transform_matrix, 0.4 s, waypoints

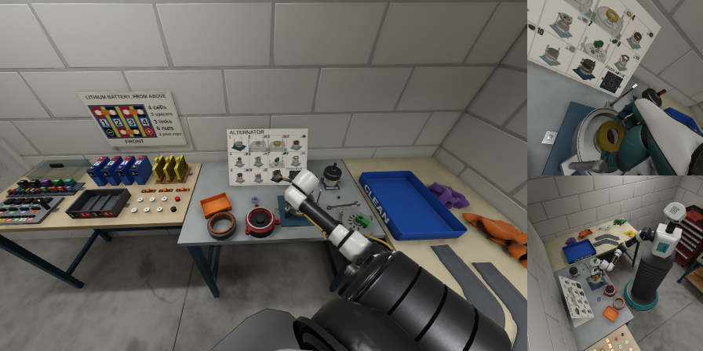R 419 -532 93, 0 0 -100, 57 -82 0, 36, tips 15 12 125, 15 80 125, 6 45 62, -10 42 56, -22 42 51. Base. Head -37 41. Camera 58 -57 733, 60 -45 -66, -60 -80 0
matrix: 0.821 0.571 0.002 0.419 0.571 -0.821 -0.001 -0.532 0.001 0.002 -1.000 0.093; gripper: 0.036; thumb: 0.015 0.012 0.125; index: 0.015 0.080 0.125; middle: 0.006 0.045 0.062; ring: -0.010 0.042 0.056; little: -0.022 0.042 0.051
base: 0.000 0.000 0.000
head: -0.647 0.722

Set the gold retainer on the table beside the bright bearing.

matrix: 0.821 0.571 0.001 0.484 0.571 -0.821 -0.001 -0.497 0.000 0.001 -1.000 0.123; gripper: 0.021; thumb: 0.016 0.029 0.122; index: 0.017 0.063 0.123; middle: 0.006 0.044 0.063; ring: -0.011 0.042 0.057
